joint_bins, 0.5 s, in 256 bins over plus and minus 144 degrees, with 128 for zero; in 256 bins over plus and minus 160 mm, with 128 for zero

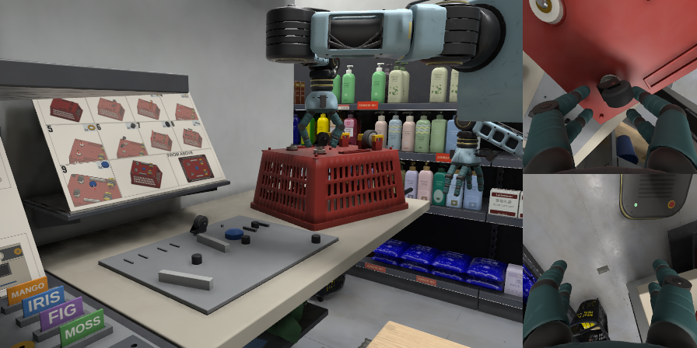R joints -12 15 7 126 17 -114 -87, 334 -301 46, 0 0 -100, 0 100 0, 112, tips 19 -66 131, 19 66 131, -19 66 131, -19 -66 131. L joints 92 58 -91 114 -89 90 -67, 434 213 214, 0 0 -100, -56 -83 0, 52, tips 18 34 131, 19 -34 131, -19 -33 131, -19 33 131. Torso joints 742. Base. Camera -363 887 303, 84 -51 -17, -52 -85 0

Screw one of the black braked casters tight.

128 128 128 128 128 128 128 255 128 128 128 128 128 128 128 128 128 128 128 128 127 125 129 127 127 128 184 120 128 128 128 128 128 128 128 128 128 128 128 128 128 128 128 128
